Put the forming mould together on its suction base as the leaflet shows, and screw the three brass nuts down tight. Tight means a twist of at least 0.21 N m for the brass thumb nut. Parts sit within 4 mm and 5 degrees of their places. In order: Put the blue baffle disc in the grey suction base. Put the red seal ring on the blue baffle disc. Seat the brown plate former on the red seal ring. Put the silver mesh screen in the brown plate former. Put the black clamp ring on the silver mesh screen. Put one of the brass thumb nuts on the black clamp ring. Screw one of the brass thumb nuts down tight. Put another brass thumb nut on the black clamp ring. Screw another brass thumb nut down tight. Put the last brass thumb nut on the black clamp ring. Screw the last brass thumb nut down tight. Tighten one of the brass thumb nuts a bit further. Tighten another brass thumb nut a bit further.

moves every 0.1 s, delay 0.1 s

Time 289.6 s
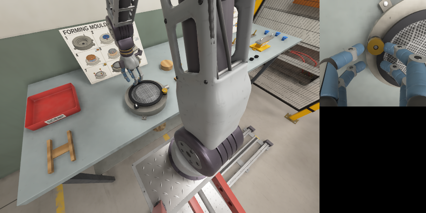C555 R461603364500600500582500443031t519478646i518525648m482522647r482478647e502475309

R518500508
R523500526
R526501535
R525500535
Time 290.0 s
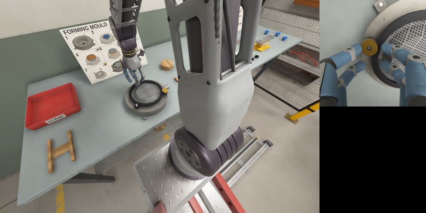C555 R466603367500600500582500443031t518475647i518522647m482522647r482478647e505475309

R510500526
R494500512
R482500491
R477501473
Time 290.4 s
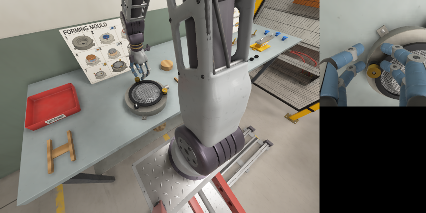C555 R470603377500600500582500443027t519478646i518522647m482522647r482478647e505477315

R474500465
R476500466
R490500474i500497499
R506501488i500496499
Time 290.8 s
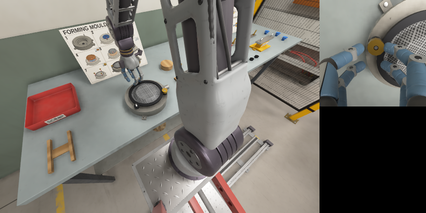C555 R461603364500600500582500443031t519478646i518526647m482522647r482478647e502475309

R518500509
R523500526
R526500535
R525500534
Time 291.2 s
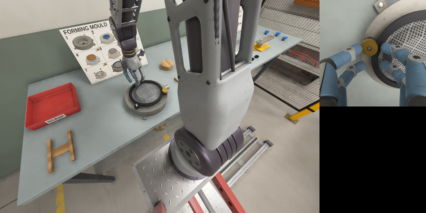C555 R466603367500600500582500443031t518475647i518522647m482522647r482478647e505475309

R510500525
R494500512
R481500491
R478501475
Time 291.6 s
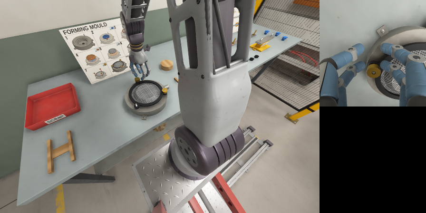C555 R471603377500600500582500443027t519478646i518522647m482522647r482478647e505477315

R487500477
R500500490
R504500497
hold
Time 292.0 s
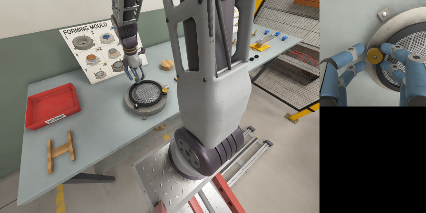C555 R466603370500600500582500443027t519478646i518522647m482522647r482478647e504476311

hold
hold
R503488502t500501500i500499500m500498500r500501500
R508478506500498500500t500504499i500493498m500493498r500507498
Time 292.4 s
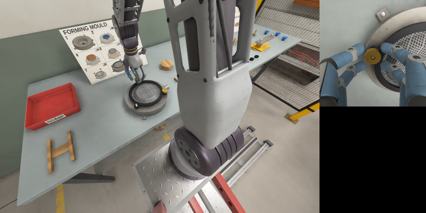C555 R466603369500600500582500443027t519478646i518522647m482522647r482478647e504476311

R520480517500492500500t500501500i500499500m500498500r500501500
R532489529500486500500t500502499i500497499m500496499r500504499
R539496534500483500500t500499501i500502501m500502501r500498501
R540500534500482500500
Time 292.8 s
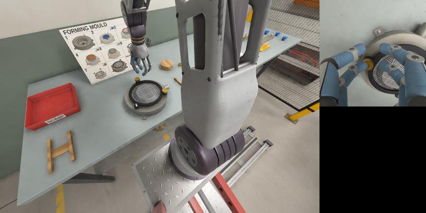C555 R476596379499600500589500455022t519481646i518519646m482518646r482482646e509474311

R539502534501483499500
R539502534501483499500
R539503534500482499500
R539503535500482500500
